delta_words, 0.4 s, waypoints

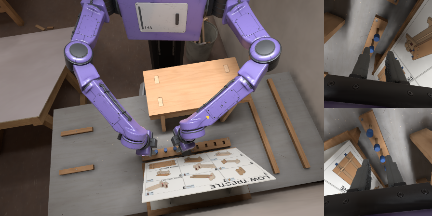R -75 858 176, 21 98 1, 5 -2 100, 32. L 35 856 187, -21 98 -7, 36 1 -93, 33. Base. Camera 1031, -4 92 39, 100 4 0

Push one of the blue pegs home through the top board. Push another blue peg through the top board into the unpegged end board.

R right 11 down 79 tipnear 1 L left 8 down 80 away 3 tipnear 1 B500500500
